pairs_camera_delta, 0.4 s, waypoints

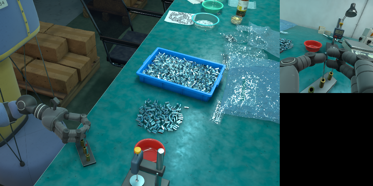R -197 145 1162, 90 38 -20, -37 45 -81, 0, tips 0 -13 159, 15 10 160, -15 10 160. Camera 978, 2 -77 -64

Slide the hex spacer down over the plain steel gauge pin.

position x=+1 y=+3 z=+0 rotation rx=+0.1 ry=+0.0 rz=+0.0 grip=-1 thumb thumb_x=+0 thumb_y=+2 thumb_z=+0 index index_x=+0 index_y=-1 index_z=+0 middle middle_x=+0 middle_y=-1 middle_z=+0
